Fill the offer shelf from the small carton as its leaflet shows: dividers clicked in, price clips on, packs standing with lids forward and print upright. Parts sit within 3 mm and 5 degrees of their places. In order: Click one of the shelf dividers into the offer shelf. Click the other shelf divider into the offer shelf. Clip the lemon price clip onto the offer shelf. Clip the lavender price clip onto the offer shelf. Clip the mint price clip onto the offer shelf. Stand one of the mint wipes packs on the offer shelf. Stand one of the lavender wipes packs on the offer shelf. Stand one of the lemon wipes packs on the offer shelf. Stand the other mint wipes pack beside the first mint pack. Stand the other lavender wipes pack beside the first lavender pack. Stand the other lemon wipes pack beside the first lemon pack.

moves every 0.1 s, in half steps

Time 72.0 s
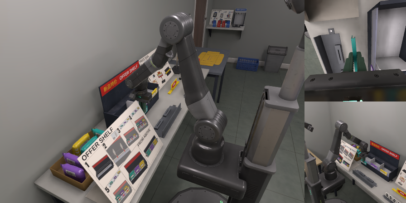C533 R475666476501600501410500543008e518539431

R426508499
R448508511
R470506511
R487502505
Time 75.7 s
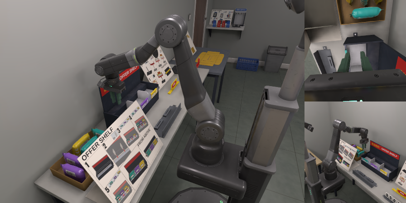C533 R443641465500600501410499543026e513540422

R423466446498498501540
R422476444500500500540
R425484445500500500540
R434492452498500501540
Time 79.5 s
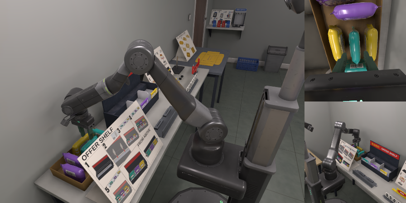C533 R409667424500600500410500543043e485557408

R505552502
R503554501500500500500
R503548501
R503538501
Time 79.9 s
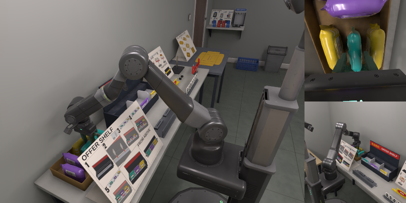C533 R409677425500600500410500543043e480562408

R503526501
R503516501
R503506501
hold
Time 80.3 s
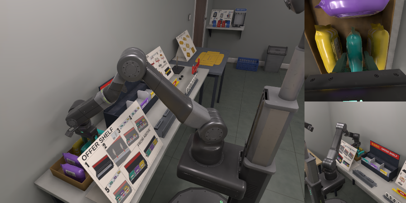C533 R409682425500600500410500543043e478563408

R503498501500500500484
hold
hold
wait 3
R502498499500500500496
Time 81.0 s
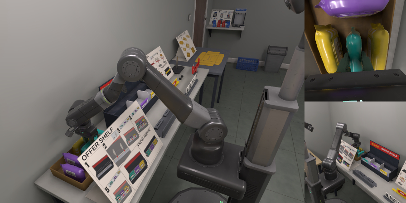C533 R409682425500600500410500543028e478564408

hold
hold
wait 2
R503474501
R503450501
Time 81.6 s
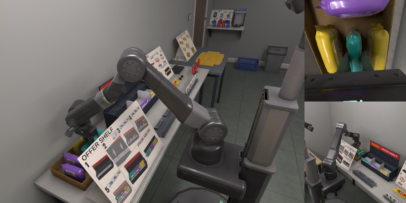C533 R409682425501600501410500543028e479563408

R502426499
R502410499
R503396501
R505390507
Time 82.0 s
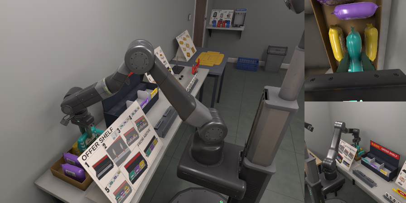C533 R409665424500600501410500543028e487555408

R514392518
R523400534
R537420558500498500500
R548444578
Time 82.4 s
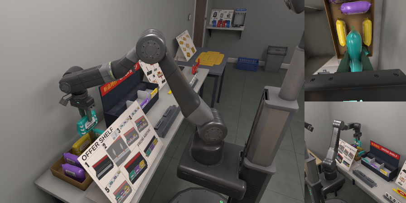C533 R413641432500600501409500542028e497547411

R555470590
R559488594
R560498596
R559498594
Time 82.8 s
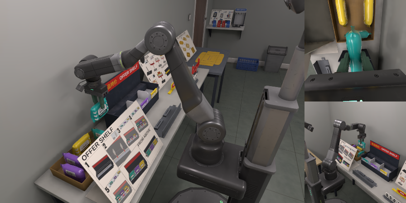C533 R425637452500600500409500542028e505543419

R559500594
R559500594
R559498594
R558502591
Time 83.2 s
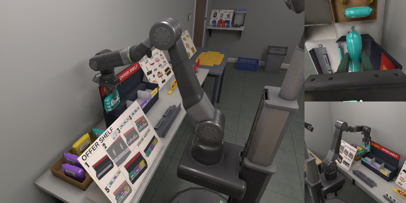C533 R436638470500600500409500542028e509542427

R549516575
R536530554
R519532529
R508526510
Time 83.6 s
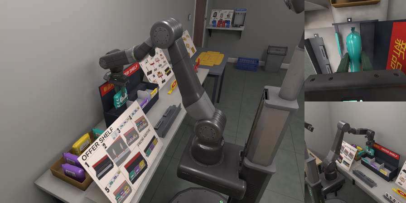C533 R445643486500600500409500542028e510543433

R504514500
hold
hold
hold
hold
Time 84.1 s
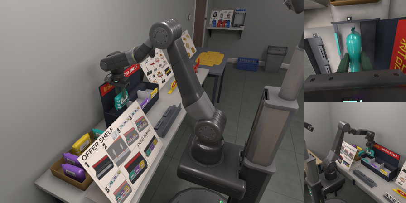C533 R446645486500600500409500542028e509544433

hold
R498498496
hold
hold
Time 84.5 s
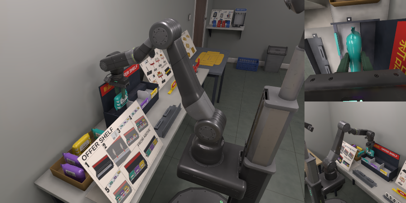C533 R445645486500600501409500542028e509544433

hold
R504522500498500501500
R504546500
R502560499
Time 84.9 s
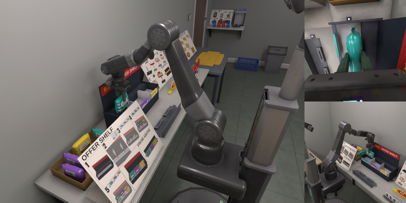C533 R446651486500600500409500542028e507545435

R501560497
R503554497
R504542498
R502526499
